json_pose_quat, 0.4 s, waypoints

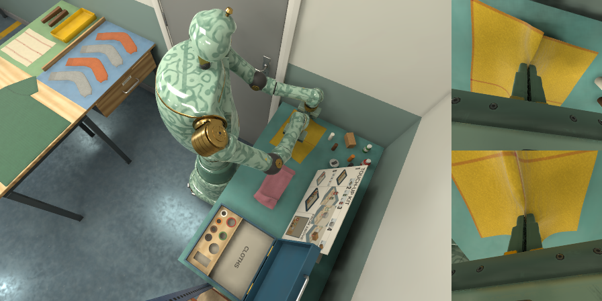R 434 -24 53, 1 0 -100, 83 -56 1, 2. L 530 111 53, 2 0 -100, 82 -57 2, 2. Base. Camera 125 -658 1288, -4 44 -90, 100 -3 -6
{"right": {"position": [0.434, -0.024, 0.053], "rotation": [0.004, 0.884, 0.467, 0.006], "gripper": 0.002}, "left": {"position": [0.530, 0.111, 0.053], "rotation": [0.005, 0.886, 0.464, 0.009], "gripper": 0.002}, "base": [0.000, 0.000, 0.000]}

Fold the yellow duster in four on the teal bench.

{"right": {"position": [0.428, -0.029, 0.091], "rotation": [0.035, 0.884, 0.466, 0.023], "gripper": 0.005}, "left": {"position": [0.523, 0.106, 0.092], "rotation": [0.038, 0.885, 0.464, 0.025], "gripper": 0.000}}
